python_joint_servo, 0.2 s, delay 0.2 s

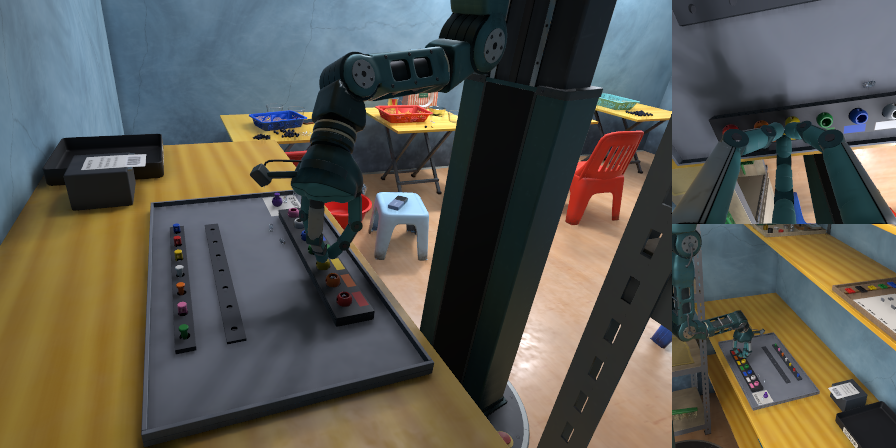R joints -5 -10 97 26 -55 137, 372 65 61, 1 0 -100, -78 -63 -1, 4, tips 0 -10 152, 9 5 152, -9 5 152. Torso joints 826. Base. Camera 671 536 394, -50 -74 -46, -84 54 5
arm.servo_j([-0.085, -0.169, 1.693, 0.458, -0.963, 2.390])
arm.gripper.move(0.004)
arm.move_thumb(0.000, -0.010, 0.152)
arm.move_index(0.009, 0.005, 0.152)
arm.move_middle(-0.009, 0.005, 0.152)
torso.move(0.826)
base.move(0.000, 0.000, 0.000)

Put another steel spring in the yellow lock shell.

arm.servo_j([-0.047, -0.185, 1.709, 0.472, -0.984, 2.351])
arm.gripper.move(0.000)
arm.move_thumb(0.000, -0.008, 0.151)
arm.move_index(0.005, 0.003, 0.150)
arm.move_middle(-0.005, 0.003, 0.150)
